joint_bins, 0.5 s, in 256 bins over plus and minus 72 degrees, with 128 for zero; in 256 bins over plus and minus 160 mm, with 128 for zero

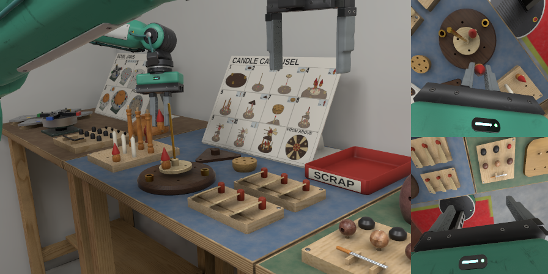R joints 141 71 -124 104 -72 100 -150, 499 -457 303, 0 0 -100, 0 -100 0, 110. L joints 103 27 -106 96 -65 74 100, 561 53 138, -18 -18 -97, -61 79 -4, 21. Torso joints 652. Base. Camera -12 -865 362, 59 77 -24, 78 -62 -6

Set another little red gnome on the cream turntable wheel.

128 128 128 128 128 128 128 255 119 124 124 127 125 106 163 1 128 128 128 128
